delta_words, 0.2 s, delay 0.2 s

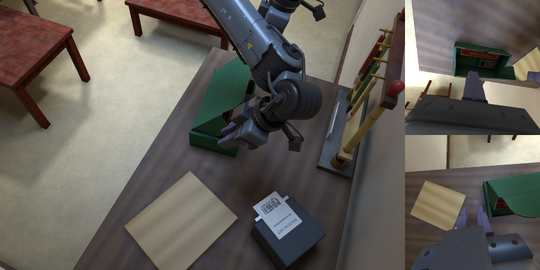R 56 595 377, -52 84 15, 28 0 96, 22. L 147 538 607, -25 96 -10, -26 -17 -95, 0. Base. Camera 760, 0 84 54, 100 0 0

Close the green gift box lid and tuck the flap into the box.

R left 33 up 33 away 19 tipnear 2 ccw 8 tipright 10 open 40 L right 28 down 34 near 9 tipaway 0 B500500500
